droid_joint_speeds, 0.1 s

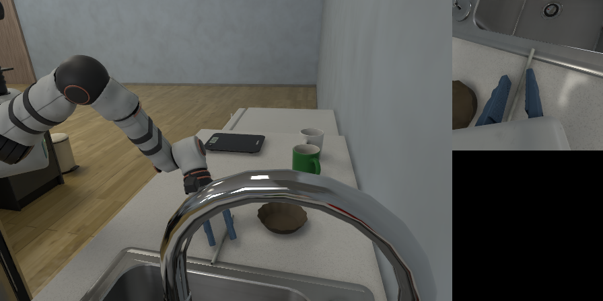R joints -45 140 110 81 -65 -24, 407 -466 21, -9 -68 -73, -98 21 -6, 35. Torso joints 737. Camera 186 -935 455, 45 80 -40, 86 -50 -4

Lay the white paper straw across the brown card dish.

[-0.14, 0.13, -0.21, 0.14, 0.14, -0.09, 0.81, 0.000]
